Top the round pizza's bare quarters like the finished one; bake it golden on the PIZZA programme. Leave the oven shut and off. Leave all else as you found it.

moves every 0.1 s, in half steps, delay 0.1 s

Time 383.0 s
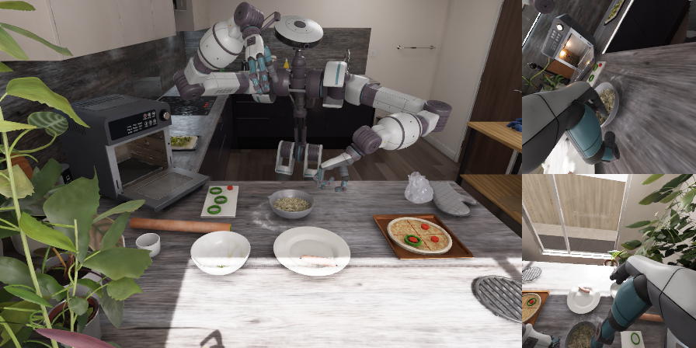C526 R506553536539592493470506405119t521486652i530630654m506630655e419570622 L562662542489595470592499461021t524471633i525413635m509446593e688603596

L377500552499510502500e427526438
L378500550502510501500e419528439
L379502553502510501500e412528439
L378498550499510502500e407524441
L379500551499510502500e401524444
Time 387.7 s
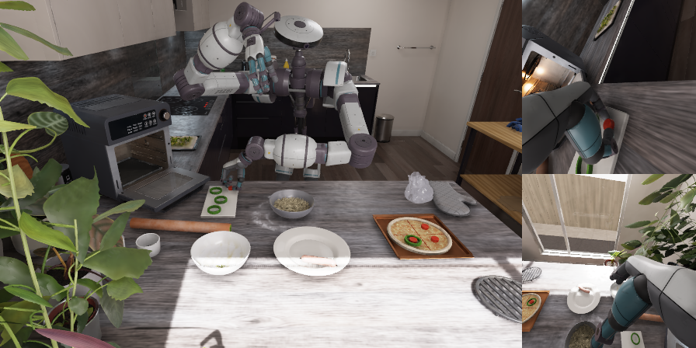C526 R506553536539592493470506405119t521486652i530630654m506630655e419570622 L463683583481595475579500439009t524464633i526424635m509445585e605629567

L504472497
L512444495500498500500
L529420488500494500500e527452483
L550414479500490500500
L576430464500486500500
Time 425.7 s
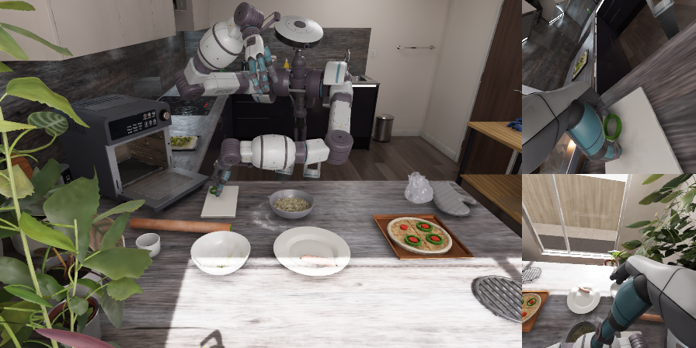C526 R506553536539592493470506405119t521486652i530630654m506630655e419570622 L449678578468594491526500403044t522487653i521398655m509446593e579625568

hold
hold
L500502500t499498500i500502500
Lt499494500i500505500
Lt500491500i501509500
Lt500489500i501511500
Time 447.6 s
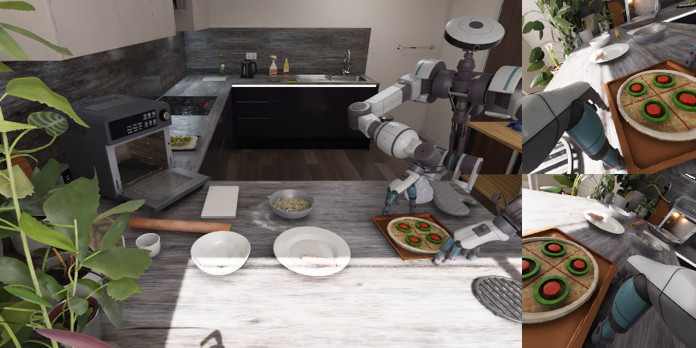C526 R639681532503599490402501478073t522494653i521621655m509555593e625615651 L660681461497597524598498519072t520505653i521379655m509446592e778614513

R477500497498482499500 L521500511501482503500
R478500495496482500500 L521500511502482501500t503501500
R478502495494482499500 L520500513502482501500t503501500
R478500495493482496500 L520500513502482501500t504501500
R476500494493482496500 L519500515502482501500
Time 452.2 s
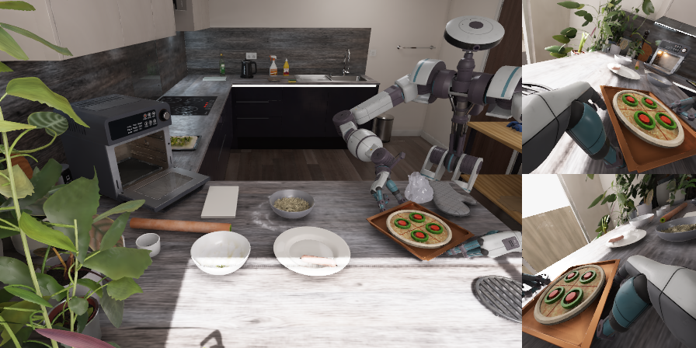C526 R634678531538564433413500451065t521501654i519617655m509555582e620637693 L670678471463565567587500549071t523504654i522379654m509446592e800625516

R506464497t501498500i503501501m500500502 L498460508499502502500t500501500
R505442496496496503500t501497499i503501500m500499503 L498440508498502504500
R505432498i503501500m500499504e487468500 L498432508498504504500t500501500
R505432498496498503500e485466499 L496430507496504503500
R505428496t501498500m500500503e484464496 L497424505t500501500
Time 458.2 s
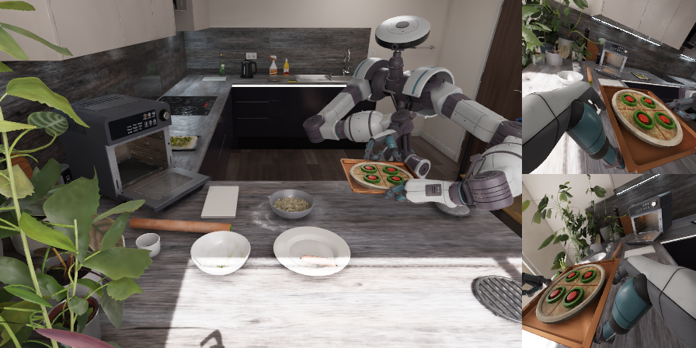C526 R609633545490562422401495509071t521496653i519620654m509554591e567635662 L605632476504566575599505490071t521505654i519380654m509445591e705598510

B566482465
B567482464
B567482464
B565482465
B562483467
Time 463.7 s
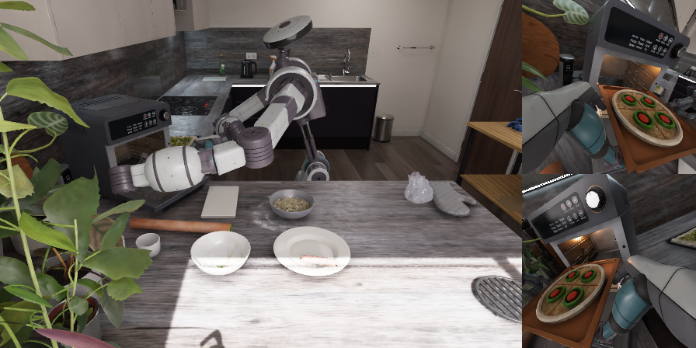C526 R421654599459562433414498551071t521496653i519621654m509554591e445649728 L386653538538567564585503447072t521505654i519379654m509445591e495602508

R477498513e494488520 L479498518
R475498512e497490519 L476498519
R475496514e496490520 L476498519
R474498515e495490522 L476498519
R471498516e494490524 L473498522
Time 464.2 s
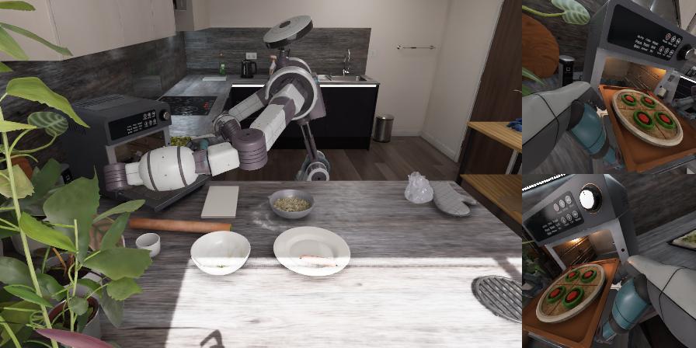C526 R415654602459562433414498551071t521496653i519621654m509554591e444648732 L380653542538567564585503447072t521505654i519379654m509445591e490604511

R467498519e496490525 L469496524
R465498520e497488528 L466498525
R462498520e497488528 L465496527
R464498521e497486528 L465496527
R466498520e496488525 L469498524
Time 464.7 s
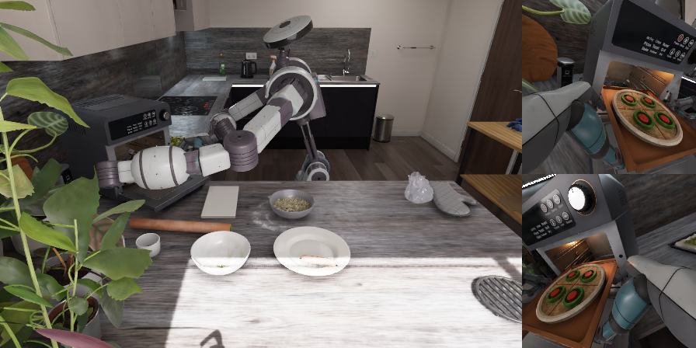C526 R406655607459562433414498551071t521496653i519621654m509554591e444646739 L372653547538567564585503447072t521505654i519379654m509445591e482607515

R478496511e496490516 L480496516
L494496508
R499496497501500503500
R501496498
hold
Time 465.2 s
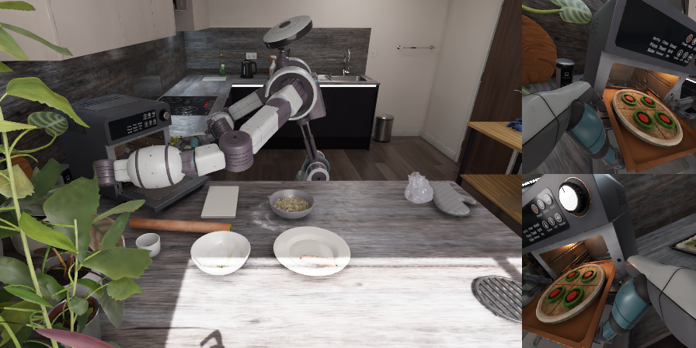C526 R403655609458562434414497551071t521496653i519621654m509554591e443645742 L368653549538567564585503447072t521505654i519379654m509445591e478609517

R498500499 L500500504
R498506499 L500506504
R500514500 L501516503
R505518503 L499520493501502498500
R515518506501500498500 L498520483
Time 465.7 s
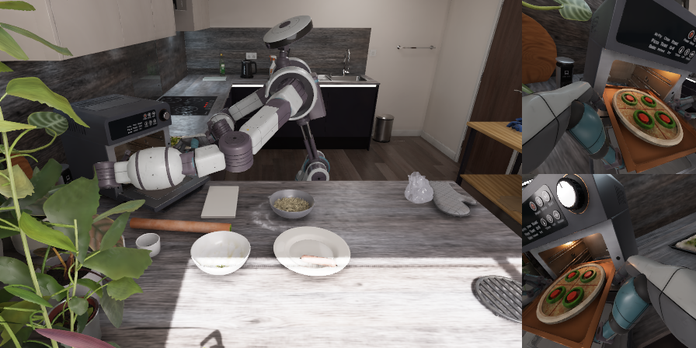C526 R403657610458562434414497551071t521496653i521621654m509554591e445646743 L368656549538566564585503447072t521505654i521379654m509445591e477610518

R530512512501502494500e505506507 L499518463499504497500
R546504516499502488500t501499500i501501500m500500502e506508506 L506514451496508500500m500500502
R560494507494502481500i500501500e512518499 L521504452488514509500i500499500
R570488497487500473500e517530489 L536498458481520519500
R575480488484500471500e521534482 L544490460479522523500
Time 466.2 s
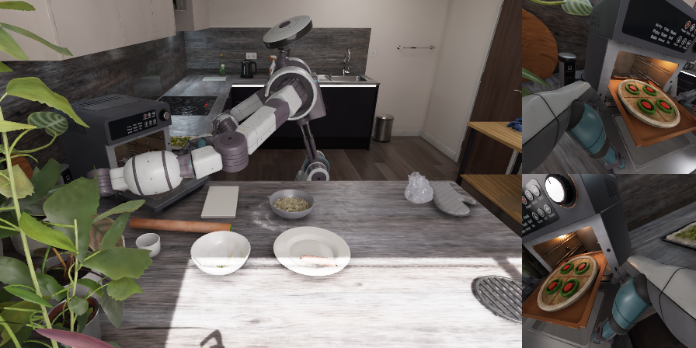C526 R414658612464564432415508552072t521495653i521621654m509554593e447649744 L371659539540571558580503440072t521505654i521379654m509446593e474611520

R576482486482500470500e525538479 L545492463479522523500
R571482486482500470500e526538477 L544492465479522523500
R569486485483500468500e528540477 L542494464479524523500
R567500481483500468500e533544477 L542494464479524523500
R561516479482500470500e540548481 L545494463481522524500
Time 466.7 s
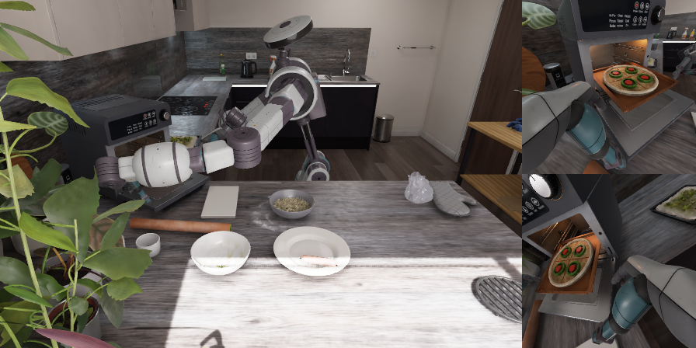C526 R435654608482559422422540548073t521495653i521621654m509554593e454659738 L382658528532588534565505424072t522505654i521378654m509445593e485604513

R549532476484500475500e542546489 L547496464481522522500
R533536477487498482500 L547492464481522522500
R517524486494498490500 L543494466481522524500
R505510496 L542496473481522524500
L539496491484522525500
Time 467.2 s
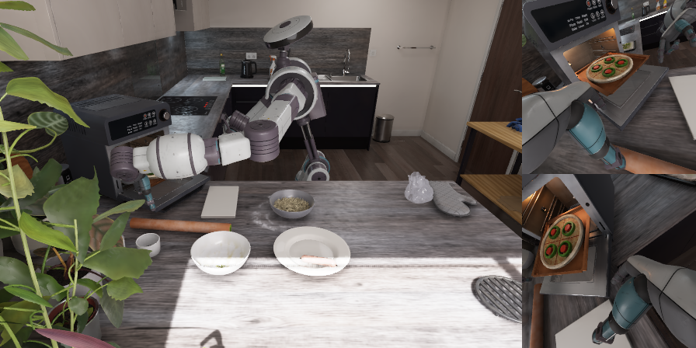C526 R445660602492553416430557543073t521495653i521621654m509554593e463669735 L394658517516598512547503412072t522505654i521378654m509445593e500595505

L535498512489522528500
L530498530494522528500
L527498539496522529500
L525498543496522529500
L525498543496522529500
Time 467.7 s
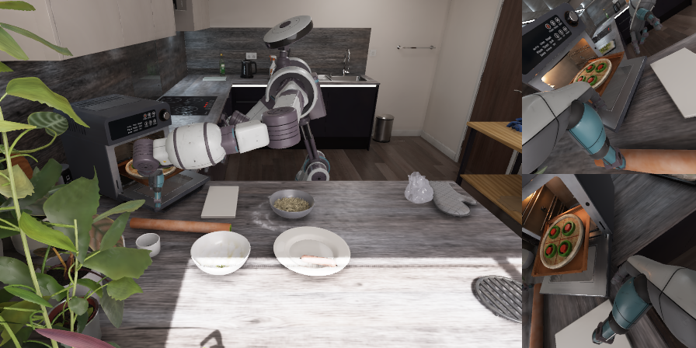C526 R444660602492553416430557543073t521495653i521621654m509554593e463669735 L401657524489599501525504403072t522505654i521378654m509445593e518579501

L525500543497522530500
L525500543497522530500
L525500543497522530500
L523500542497522530500e538474500
L523500542497522530500e538480500
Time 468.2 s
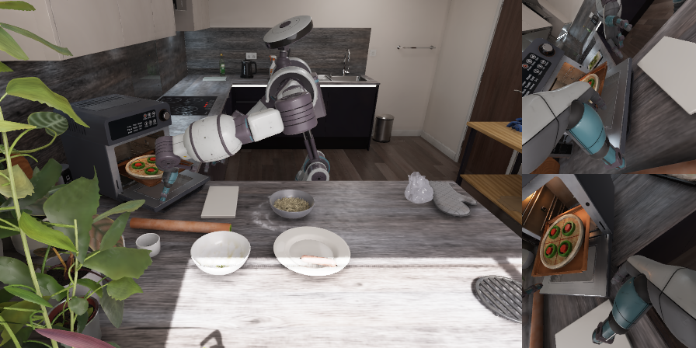C526 R444660602492553416430557543073t521495653i521621654m509554593e463669735 L407657535462592502504504400072t522505654i521378654m509445593e529569500

L523502542497522530500
L523502537497520528500
L520502531497516523500
L511500517498510512500
L503500506500504504500
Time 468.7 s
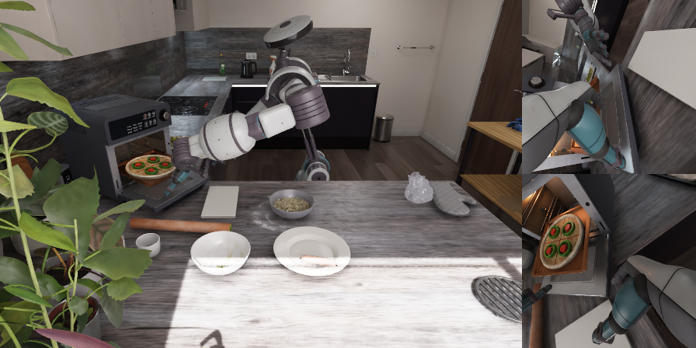C526 R445660602492553416430557543073t521495653i521621654m509554593e463669735 L411656544443582507488500401072t522505654i521378654m509445593e536565501

hold
hold
L487500507
L474498515
L466498520
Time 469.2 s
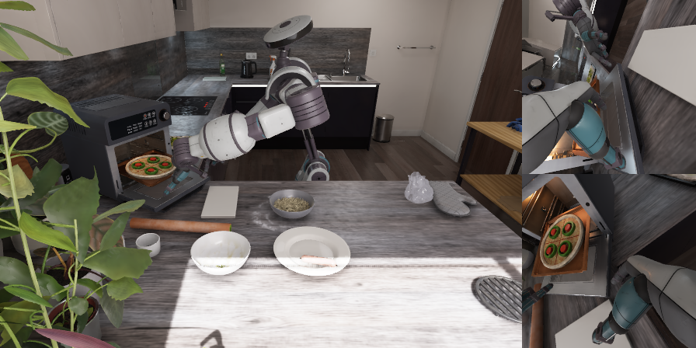C526 R445660602491553416430557543073t521495653i521621654m509554593e463669735 L408656546443582508487500401072t522505654i521378654m509445593e534567501

L466500520
L464496521
L462494525
L458490527
R499500502 L454490530
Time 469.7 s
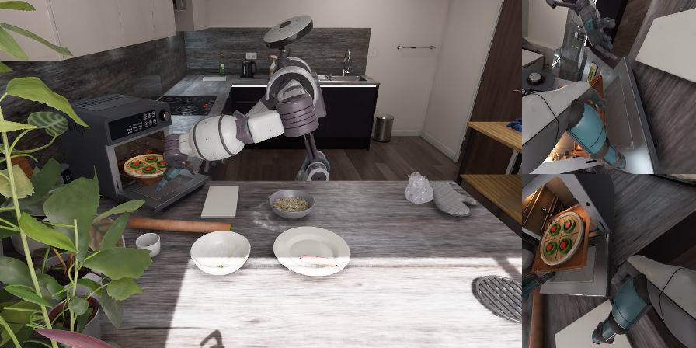C526 R445660602491553416430557543073t521495653i521621654m509554593e463669735 L399655552443582508487500401072t522505654i522380655m509445593e526573500

L452490531
L452492531
L452494531
L451496533i499498500
L449496532i499498500
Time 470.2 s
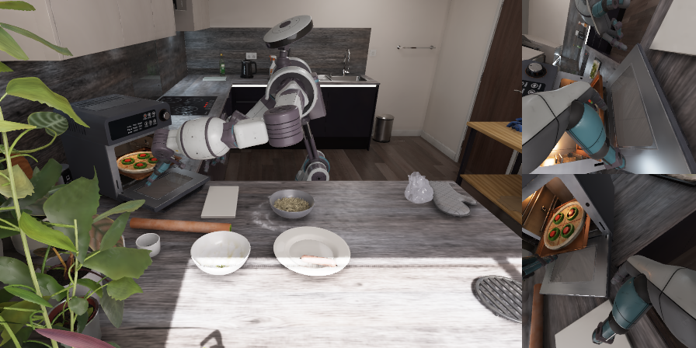C526 R444660602491553416430557543073t521495653i521621654m509554593e463669735 L387654559443582508487500401072t522505654i522379655m509445593e517581501

L448498533
L448496533i499500499
L448496533
L448496533
L448496533
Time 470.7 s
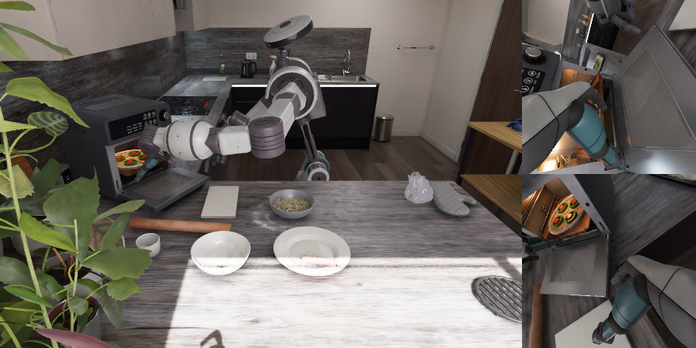C526 R444660602491553416430557543073t521495653i521621654m509554593e463669735 L372653568443582508487500401072t522505654i522380654m509445593e502593505

L451496533
L461494527
L498494504
L537488477
L568480457502500501500
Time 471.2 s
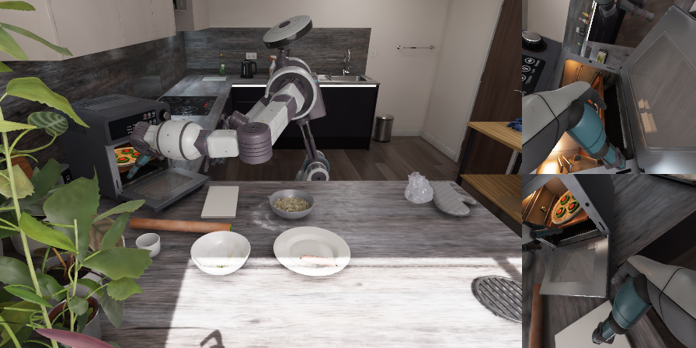C526 R444660603492553416430557543073t521495653i521621654m509554593e463669735 L368651571443582507487500401072t522505654i521378654m509445593e498596506

L580470452504500502500i501500501
L567446464508500506500
L549424481513502509500
L535412494517502511500i500501500
L527406501516502513500
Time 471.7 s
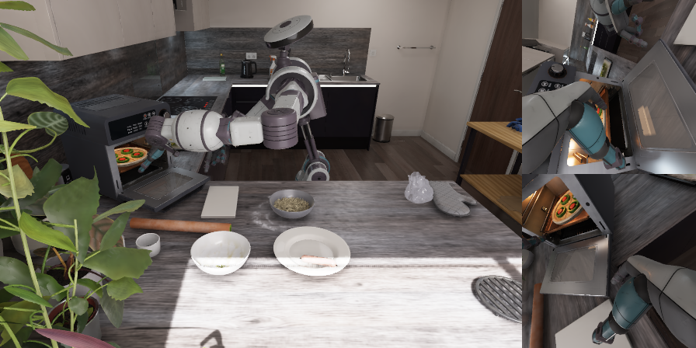C526 R444660602492553416430557543073t521495653i521621654m509554593e463669735 L383635564438577514487507401072t522505654i522379655m509445593e517580501

L520404504517500514500e546466495
L514404508519500515500
L503406515523502517500
L490410522522502519500
L481428524519502515500
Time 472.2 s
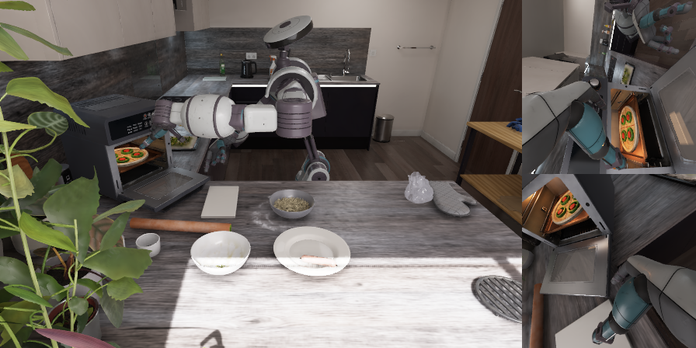C526 R445660602491553416430557543073t521495653i521621654m509554593e463669735 L386609568428564527484522404072t522505654i521379655m509445593e526574500

L480448521516502513500
L486474513510500507500
L495492504
hold
hold
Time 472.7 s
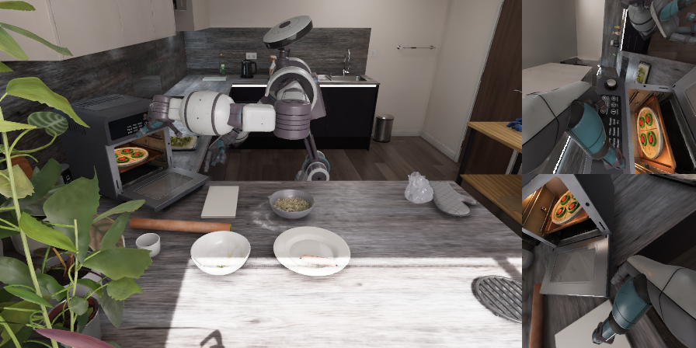C526 R444660602491553416430557543073t521495653i521621654m509554593e463669735 L383602571424558531483528406072t522505654i521379655m509445593e524575500

R498522499
R497546496e517512514
R497558494e519514515
R492550489e515512510 L500498500
R486534479e506506492
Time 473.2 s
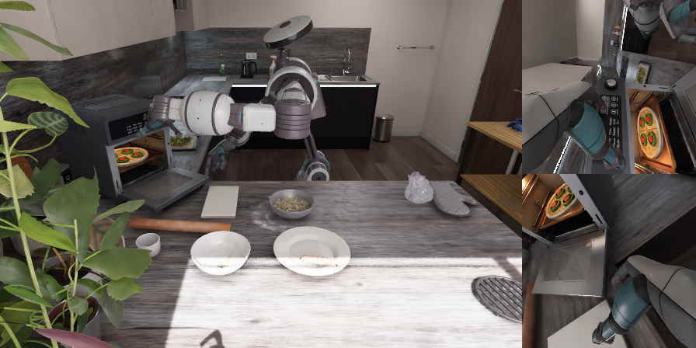C526 R444669601492553416430557543073t521495653i521621654m509554593e465671737 L383602571424557531483528406072t522505654i521379655m509445593e524575500

R481514467e495498475
R483492468e488492468
R488476475501500503500e483488468
R494452486502500505500e476480469
R496428491502500508500i504496502e466470466
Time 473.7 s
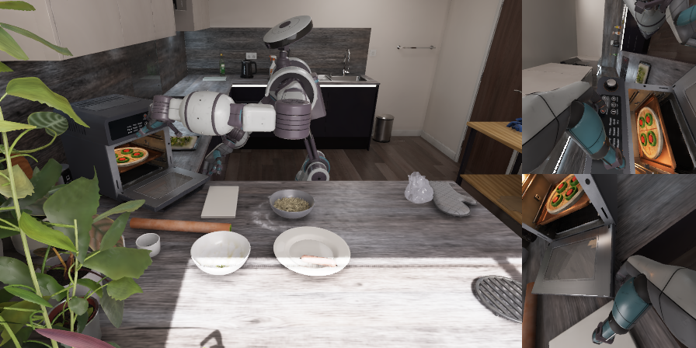C526 R440670595491554416430557544074t521495653i518625653m509554593e465671732 L383602571424558531483528406072t522505654i521379655m509445593e524575500

R489412494504498509500i505495502e459460467
R483408498505496512500e455454469
R477406501504496514500i506493503e451448476
R469410506504496514500i507492503e451446485
R460414510507494513500i508490504e454444496
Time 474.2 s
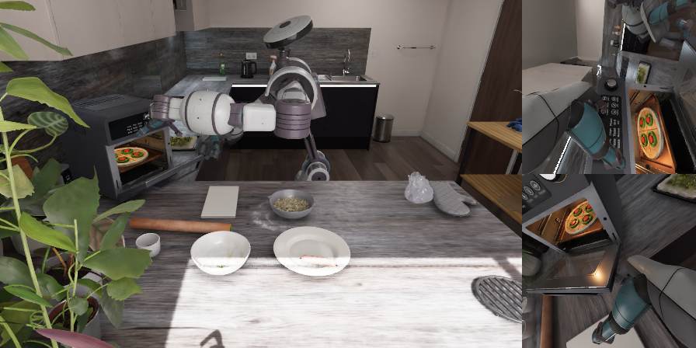C526 R437648597486556419428551548075t522495653i518627652m509554593e455662724 L383602571424557531483528406072t522505654i521379655m509445593e524575500

R453418516507492513500i508488504e457444504
R445424518504492514500i509487504e459446517
R440434522504494514500i510485505e461448527
R435440524506494514500i510485505
R431454531506494514500
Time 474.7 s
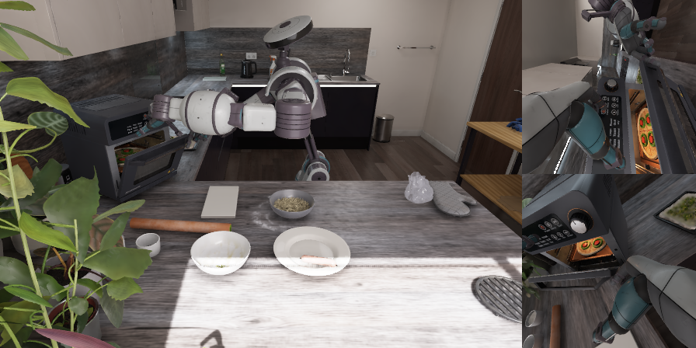C526 R422629604481559422424542550068t522495653i525613657m509554593e444647726 L383601571424557531483528406072t522505654i521379655m509445593e525574500

R434468535505494512500i503500500
R443476535504496509500i501504499e484472543
R460484528503498506500i500507498e484468539
R479492518502500505500i499508498e484464534
R521498502i496507498e486468517
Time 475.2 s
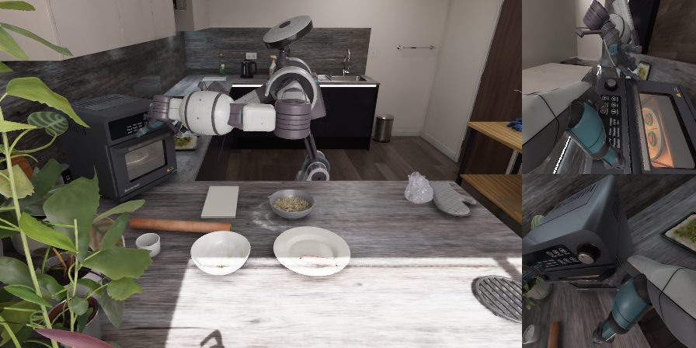C526 R409623612479561423420535549070t522495653i527617656m509554593e439639736 L382602571424557531483528406072t522505654i521379655m509445593e524575500

R564504491i495504499e493488492
R586508483i496502499e500506470
R587508481e503514461
R579506484e504512459
R566506488e504510463
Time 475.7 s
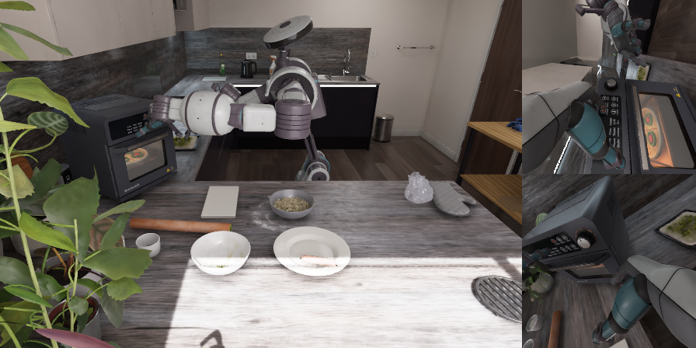C526 R427624609478560423420534549072t522495653i522621654m509554593e439639733 L383602571424557531483528406072t522505654i521379655m509445593e524575500

R538504493
hold
hold
hold
L486498509
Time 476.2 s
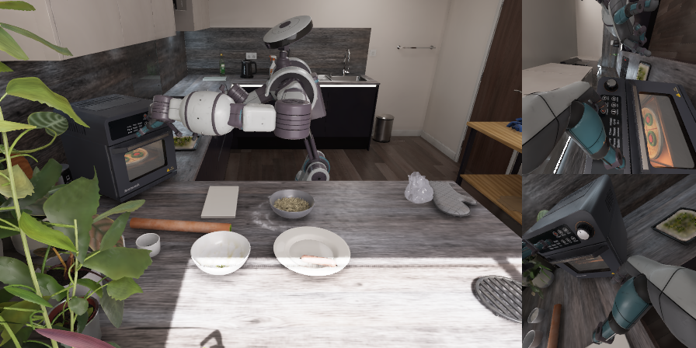C526 R434625607478560423420534549072t522495653i522621654m509554593e439641728 L383602571424557531483528406072t522505654i521379655m509445593e524575500

L474498515
L465500522
L466500520
L479498514
L496498503
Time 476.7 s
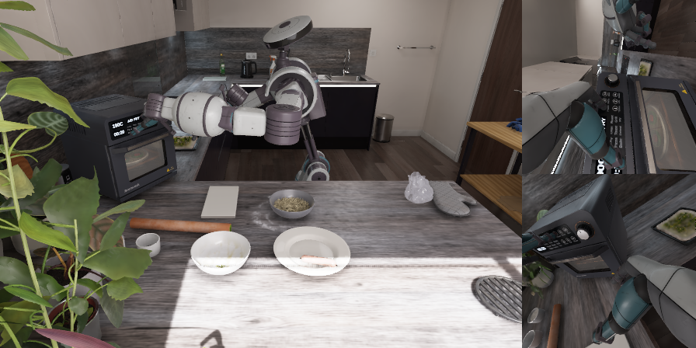C526 R434625607478560423420534549072t522495653i522621654m509554593e439641728 L376601575425558532482528406072t522505654i522380655m509445593e517579501

L510500494
L523502487
L520500488500498500500
hold
hold
